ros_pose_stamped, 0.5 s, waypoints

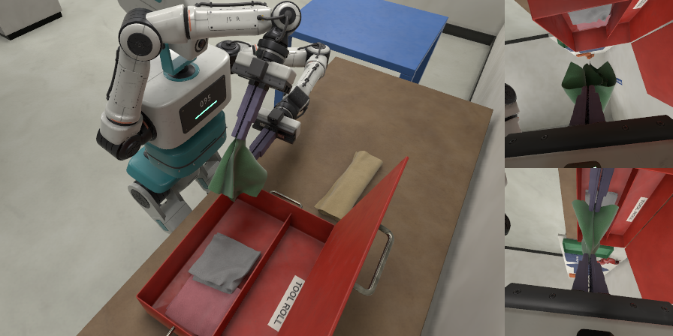R 379 -142 374, 4 -71 -70, 100 5 1, 3. L 377 -105 247, 4 -99 -10, 100 4 2, 3. Base. Camera 711 -583 904, -36 54 -76, 82 57 1
right_pose: {position: {x: 0.3793, y: -0.1423, z: 0.3741}, orientation: {x: 0.638, y: 0.666, z: -0.263, w: 0.285}}
right_gripper: {position: 0.0035}
left_pose: {position: {x: 0.3765, y: -0.1049, z: 0.2468}, orientation: {x: 0.517, y: 0.530, z: -0.460, w: 0.490}}
left_gripper: {position: 0.0027}
base: {forward: 0.0000, left: 0.0000, turn_left: 0.000}

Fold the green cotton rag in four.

right_pose: {position: {x: 0.3797, y: -0.1433, z: 0.3754}, orientation: {x: 0.638, y: 0.664, z: -0.265, w: 0.287}}
right_gripper: {position: 0.0026}
left_pose: {position: {x: 0.3768, y: -0.1061, z: 0.2472}, orientation: {x: 0.516, y: 0.528, z: -0.461, w: 0.493}}
left_gripper: {position: 0.0055}
base: {forward: 0.0000, left: 0.0000, turn_left: 0.001}
